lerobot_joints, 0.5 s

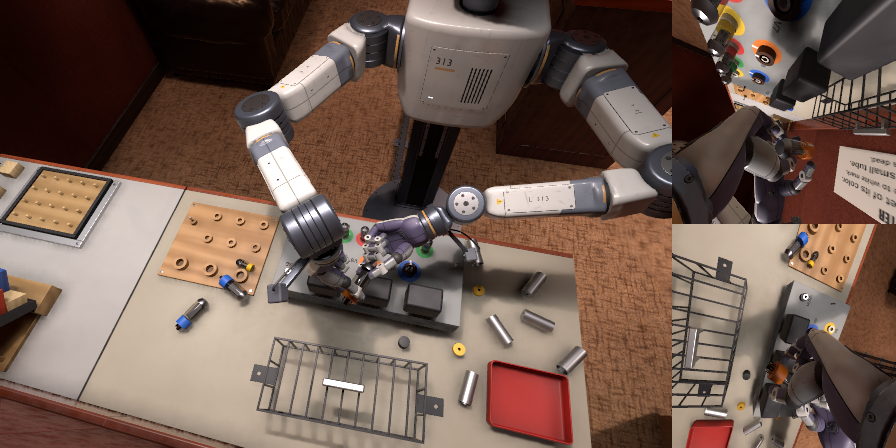R joints 90 30 -72 70 91 -105 151, 640 -151 213, 17 66 -73, -31 -67 -67, 26, tips 15 18 124, 16 75 125, 7 44 71, -10 41 61, -22 40 56. L joints 95 22 -105 105 26 -24 -60, 594 -124 210, 85 -53 8, 30 60 74, 14, tips 16 -26 124, 15 -67 125, 6 -44 65, -10 -41 57, -22 -41 52. Torso joints 662. Base. Camera 837 -103 854, -45 -14 -88, -23 97 -4
{"right_j1.pos": 90.0, "right_j2.pos": 30.3, "right_j3.pos": -72.2, "right_j4.pos": 69.7, "right_j5.pos": 91.4, "right_j6.pos": -104.5, "right_j7.pos": 151.0, "right_grip.pos": 27, "right_thumb_x.pos": 15.4, "right_thumb_y.pos": 17.8, "right_thumb_z.pos": 124.2, "right_index_x.pos": 15.6, "right_index_y.pos": 74.8, "right_index_z.pos": 125.3, "right_middle_x.pos": 6.6, "right_middle_y.pos": 43.6, "right_middle_z.pos": 71.4, "right_ring_x.pos": -9.9, "right_ring_y.pos": 40.9, "right_ring_z.pos": 60.8, "right_little_x.pos": -21.7, "right_little_y.pos": 39.6, "right_little_z.pos": 56.5, "left_j1.pos": 95.4, "left_j2.pos": 22.5, "left_j3.pos": -104.9, "left_j4.pos": 105.2, "left_j5.pos": 25.6, "left_j6.pos": -24.4, "left_j7.pos": -60.1, "left_grip.pos": 15, "left_thumb_x.pos": 15.5, "left_thumb_y.pos": -26.4, "left_thumb_z.pos": 123.9, "left_index_x.pos": 14.9, "left_index_y.pos": -67.1, "left_index_z.pos": 125.1, "left_middle_x.pos": 6.2, "left_middle_y.pos": -43.7, "left_middle_z.pos": 64.6, "left_ring_x.pos": -9.7, "left_ring_y.pos": -41.1, "left_ring_z.pos": 57.1, "left_little_x.pos": -21.5, "left_little_y.pos": -40.9, "left_little_z.pos": 52.0, "t1.pos": 661.9, "forward.pos": 0.0, "left.pos": 0.0, "turn_left.pos": 0.0}

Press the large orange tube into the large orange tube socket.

{"right_j1.pos": 89.3, "right_j2.pos": 39.0, "right_j3.pos": -71.0, "right_j4.pos": 70.6, "right_j5.pos": 87.5, "right_j6.pos": -101.3, "right_j7.pos": 121.3, "right_grip.pos": 28, "right_thumb_x.pos": 15.9, "right_thumb_y.pos": 17.7, "right_thumb_z.pos": 124.2, "right_index_x.pos": 14.8, "right_index_y.pos": 75.5, "right_index_z.pos": 125.3, "right_middle_x.pos": 6.6, "right_middle_y.pos": 43.7, "right_middle_z.pos": 73.1, "right_ring_x.pos": -9.8, "right_ring_y.pos": 41.1, "right_ring_z.pos": 65.1, "right_little_x.pos": -21.6, "right_little_y.pos": 39.4, "right_little_z.pos": 59.3, "left_j1.pos": 96.9, "left_j2.pos": 21.6, "left_j3.pos": -103.9, "left_j4.pos": 107.5, "left_j5.pos": 31.9, "left_j6.pos": -29.5, "left_j7.pos": -56.1, "left_grip.pos": 0, "left_thumb_x.pos": 16.2, "left_thumb_y.pos": -37.1, "left_thumb_z.pos": 121.2, "left_index_x.pos": 16.4, "left_index_y.pos": -56.2, "left_index_z.pos": 122.5, "left_middle_x.pos": 6.2, "left_middle_y.pos": -44.7, "left_middle_z.pos": 63.2, "left_ring_x.pos": -10.2, "left_ring_y.pos": -41.7, "left_ring_z.pos": 56.3, "left_little_x.pos": -21.6, "left_little_y.pos": -42.1, "left_little_z.pos": 50.7, "t1.pos": 661.3, "forward.pos": -0.2, "left.pos": 0.0, "turn_left.pos": 0.0}
